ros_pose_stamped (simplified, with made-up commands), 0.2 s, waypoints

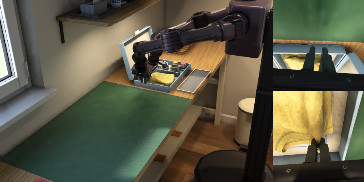R 612 31 34, 28 1 -96, -1 100 1, 5. L 572 168 90, 11 -46 -88, 99 4 10, 13. Base. Camera -210 1775 954, 41 -79 -46, -89 -45 -2
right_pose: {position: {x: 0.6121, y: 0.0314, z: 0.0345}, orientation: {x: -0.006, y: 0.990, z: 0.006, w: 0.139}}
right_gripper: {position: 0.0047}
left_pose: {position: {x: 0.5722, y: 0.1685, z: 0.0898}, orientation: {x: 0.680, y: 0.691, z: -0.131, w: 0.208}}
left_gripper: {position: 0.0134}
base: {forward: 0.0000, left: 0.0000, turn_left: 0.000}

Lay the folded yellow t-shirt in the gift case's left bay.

right_pose: {position: {x: 0.6113, y: 0.0302, z: 0.0434}, orientation: {x: -0.008, y: 0.990, z: 0.023, w: 0.137}}
right_gripper: {position: 0.0000}
left_pose: {position: {x: 0.5722, y: 0.1680, z: 0.0899}, orientation: {x: 0.680, y: 0.691, z: -0.131, w: 0.208}}
base: {forward: 0.0001, left: 0.0002, turn_left: 0.000}
